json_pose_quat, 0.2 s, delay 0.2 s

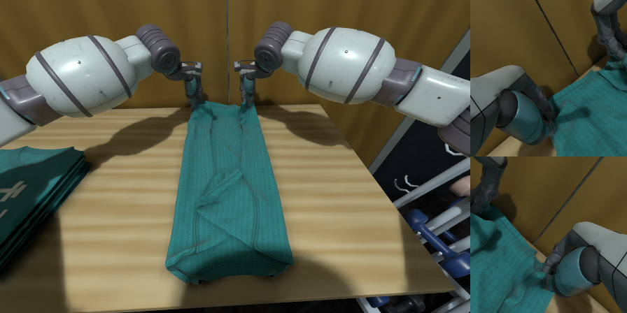R 917 -89 79, 6 -1 -100, 98 21 6, 0, tips 22 52 154, 30 72 154, 6 65 156. L 918 111 79, 7 -1 -100, -98 21 -7, 0, tips 22 -50 152, 30 -70 155, 6 -67 153. Base. Head -3 44. Camera 261 -4 430, 72 -4 -70, -5 -100 0
{"right": {"position": [0.917, -0.089, 0.079], "rotation": [0.026, 0.629, 0.777, 0.015], "gripper": 0.000, "thumb": [0.022, 0.052, 0.154], "index": [0.030, 0.072, 0.154], "middle": [0.006, 0.065, 0.156]}, "left": {"position": [0.918, 0.111, 0.079], "rotation": [0.023, -0.629, 0.776, -0.028], "gripper": 0.000, "thumb": [0.022, -0.050, 0.152], "index": [0.030, -0.070, 0.155], "middle": [0.006, -0.067, 0.153]}, "base": [0.000, 0.000, 0.000], "head": [-0.052, 0.769]}

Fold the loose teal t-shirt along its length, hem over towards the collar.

{"right": {"position": [0.904, -0.089, 0.094], "rotation": [0.047, 0.628, 0.776, 0.031], "thumb": [0.023, 0.066, 0.148], "index": [0.030, 0.065, 0.151], "middle": [0.006, 0.058, 0.152]}, "left": {"position": [0.905, 0.112, 0.094], "rotation": [0.043, -0.628, 0.776, -0.040], "thumb": [0.022, -0.059, 0.149], "index": [0.029, -0.062, 0.152]}}
